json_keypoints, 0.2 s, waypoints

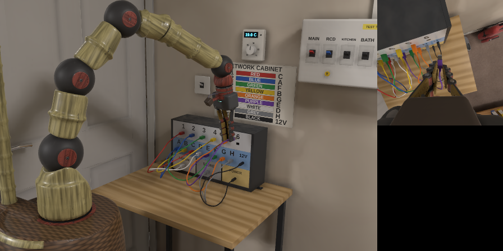R 613 -277 258, 17 -5 -98, -33 -94 0, 13. Camera -710 -880 678, 83 49 -25, 51 -86 1
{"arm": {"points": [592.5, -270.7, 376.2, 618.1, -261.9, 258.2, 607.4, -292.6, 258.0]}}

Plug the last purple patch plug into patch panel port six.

{"arm": {"points": [613.9, -266.9, 365.4, 636.6, -260.5, 247.3, 632.9, -280.1, 247.2]}}
